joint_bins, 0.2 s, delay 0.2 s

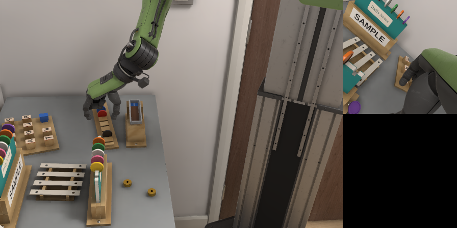R joints -36 52 104 -61 90, 272 -508 150, -6 -10 -99, 54 -84 5, 35, tips 15 12 124, 15 81 125, 6 43 74, -10 40 66. Torso joints 930. Base. Camera 1094 18 787, -78 -30 -54, -38 92 5

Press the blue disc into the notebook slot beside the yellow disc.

105 142 103 173 149 94 128 128 128 128 128 128 128 128 128 128 128 128 128 128 128 128
